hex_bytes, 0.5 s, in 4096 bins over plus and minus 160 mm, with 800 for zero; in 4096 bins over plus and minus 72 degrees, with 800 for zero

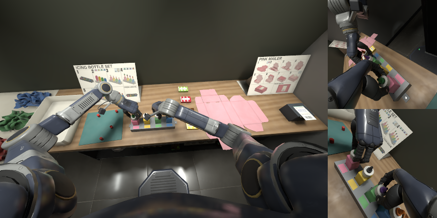R -39 591 365, 0 100 0, -47 0 88, 27, tips 14 25 124, 24 67 125, 6 67 126, -9 41 57, -21 40 52. L -189 591 352, 0 100 1, -98 0 18, 27, tips 15 -25 124, 24 -67 126, 6 -67 125, -10 -41 57, -21 -41 52. Base. Camera 710, 0 82 57, 100 0 0

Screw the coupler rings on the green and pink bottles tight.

7FA7FE7F78097FFBECE078008008008008008008048008027F48097FA8008008007FA8018058147FABD9E067FC82E81080A7F38007FF7F28028057E77F87F97EC7EE800800800
